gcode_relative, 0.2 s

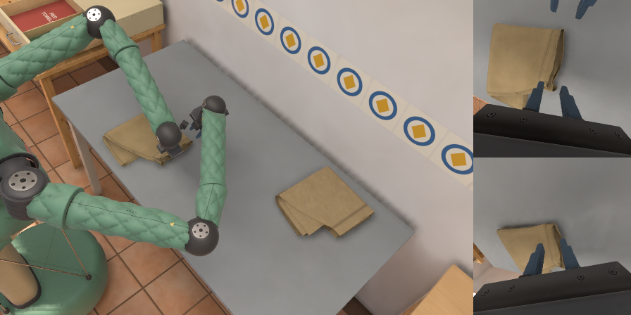R 735 -233 113, -12 37 -92, 3 -93 -38, 32. L 595 -244 113, 21 37 -90, 3 -93 -37, 32. Base. Camera 53 -1116 1389, 45 42 -79, 76 -65 9

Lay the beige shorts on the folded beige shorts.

T1 G91 G1 X-1.7 Y17.3 Z1.4 A-2.1 B-0.2 C0.0 S57.5
T2 G91 G1 X-5.9 Y16.6 Z1.5 A-2.0 B-0.3 C0.0 S57.8
